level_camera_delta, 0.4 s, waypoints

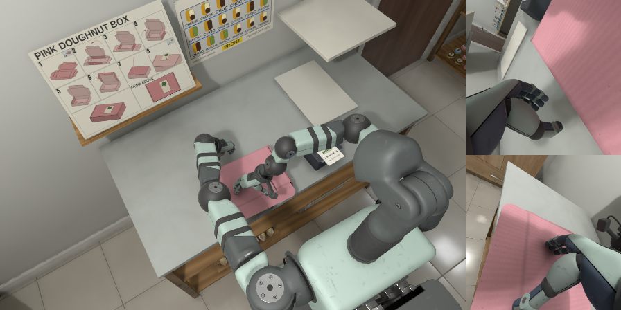R -5 1102 476, 10 99 -10, -98 11 15, 81, tips 13 -17 100, 18 95 101, 4 97 102, -11 96 99. L -109 1138 662, -17 98 9, -80 -9 -59, 40, tips 13 -13 104, 18 -66 105, 3 -66 105, -10 -66 102. Base. Camera 1987, -6 86 50, 100 7 0

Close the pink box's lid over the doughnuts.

R496501505501494499500t500500500i500499500m499500500r500500500 L487499500500494501501t500499500i500501500m500501500r500501500 B491520474
